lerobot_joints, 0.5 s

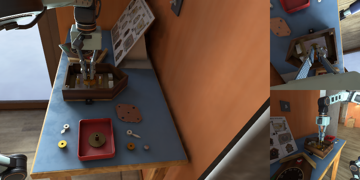R joints 22 67 74 100 -69 72 -9, 493 208 92, 0 0 -100, -98 18 0, 11. Torso joints 363. Camera 426 -377 540, 32 68 -66, 94 -32 13
{"j1.pos": 22.4, "j2.pos": 66.7, "j3.pos": 74.0, "j4.pos": 99.7, "j5.pos": -68.6, "j6.pos": 71.7, "j7.pos": -9.0, "grip.pos": 8, "t1.pos": 362.8}

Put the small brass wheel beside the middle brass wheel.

{"j1.pos": 22.1, "j2.pos": 67.3, "j3.pos": 73.0, "j4.pos": 99.9, "j5.pos": -69.3, "j6.pos": 70.7, "j7.pos": -8.7, "grip.pos": 0, "t1.pos": 362.8}
